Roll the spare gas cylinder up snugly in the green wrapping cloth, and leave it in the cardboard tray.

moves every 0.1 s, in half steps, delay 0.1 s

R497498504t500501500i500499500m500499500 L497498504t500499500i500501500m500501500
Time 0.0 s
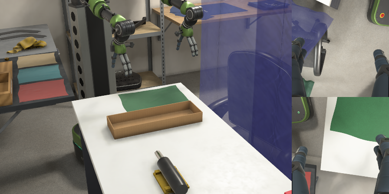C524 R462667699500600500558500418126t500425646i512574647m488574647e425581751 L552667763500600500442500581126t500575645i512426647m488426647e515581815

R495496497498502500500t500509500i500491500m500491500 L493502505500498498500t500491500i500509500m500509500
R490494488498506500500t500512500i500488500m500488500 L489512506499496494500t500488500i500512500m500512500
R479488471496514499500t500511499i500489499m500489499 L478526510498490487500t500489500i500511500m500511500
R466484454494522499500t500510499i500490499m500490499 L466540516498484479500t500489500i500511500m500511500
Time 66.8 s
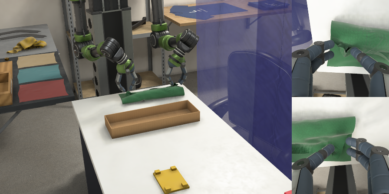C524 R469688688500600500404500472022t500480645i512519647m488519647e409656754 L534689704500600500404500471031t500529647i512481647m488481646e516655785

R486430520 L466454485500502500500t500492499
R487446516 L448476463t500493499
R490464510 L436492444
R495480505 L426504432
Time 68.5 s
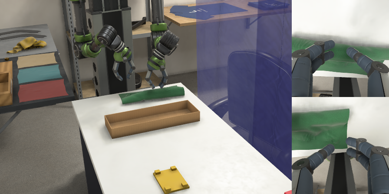C524 R467675692500600500404500472022t500480645i512519647m488519647e409655753 L508684681501600500404501473023t500521646i512481647m488481646e515651769

L482510570500504502500
L480514580500504502500
L484520568
L489526543500502500500
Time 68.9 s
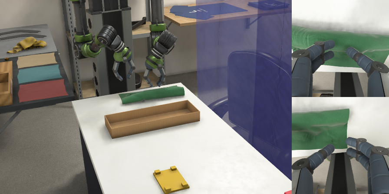C524 R467675692500600500404500472022t500480645i512519647m488519647e409655753 L504687692500600500403500475023t500521646i512481647m488481646e513654778

L498526512
L502522488
L508512469
L511504457
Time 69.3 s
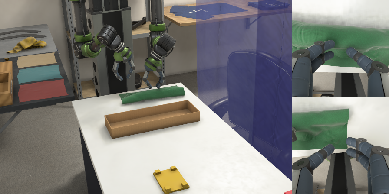C524 R467675692500600500404500472022t500480645i512519647m488519647e409656753 L504691694500600500403500476023t500521646i512481646m488481646e513655783

L512502449i500499500
L512502449
L512502453
L510502459
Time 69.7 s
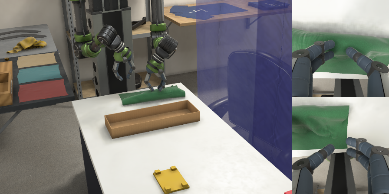C524 R467675692500600500404500472022t500480645i512519647m488519647e409655753 L506691686500600500403500476022t500519645i512481646m488481646e514653775

L508502469
L506500479m500500501
L502500488
L501498496
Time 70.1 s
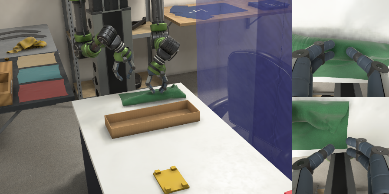C524 R467675692500600500404500472022t500480645i512519647m488519647e409656753 L508691680500600500403500476022t500520646i512481646m488482646e515652769

L500488500m500499501
L500476502
L500464500
L500460498
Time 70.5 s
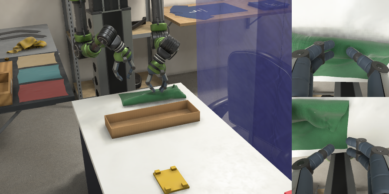C524 R467675692500600500404500472022t500480645i512519647m488519647e409656753 L508689680500600500403500476022t500520646i512481646m488481647e515651768

L500470498
hold
hold
hold
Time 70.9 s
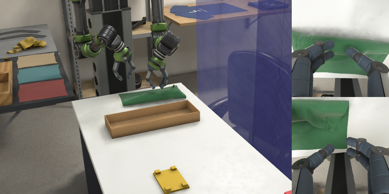C524 R467675692500600500404500472022t500480645i512519647m488519647e409656753 L508684679500600500403500476022t500520646i512481646m488481647e515651766

hold
L506508483
L512520464
L513538458
L509548467498498500500
L502550490
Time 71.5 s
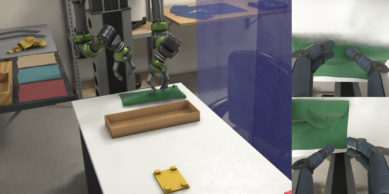C524 R467675692500600500404500472022t500480645i512519647m488519647e409655753 L509687674500600500403500476022t500520646i512481646m488481647e516649762

L498540512
L492518531
L489496543
L488484551
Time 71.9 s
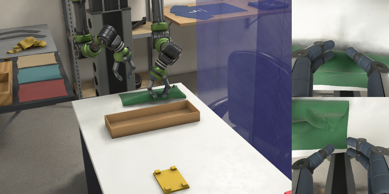C524 R467675692500600500404500472022t500480645i512519647m488519647e409655753 L509695675500600500403500475022t500520646i512481646m488481647e516650764

L487482554
L484484556
L484488556
L486492556
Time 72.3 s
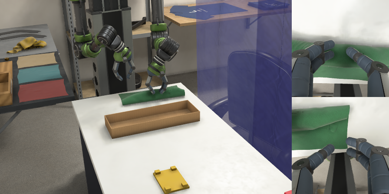C524 R467675692500600500404500472022t500480645i512519647m488519647e409655753 L507692683500600499403500475022t500520646i512481646m488481647e514653772

L486496558
L486500558
L486502558
L486504558m500499500
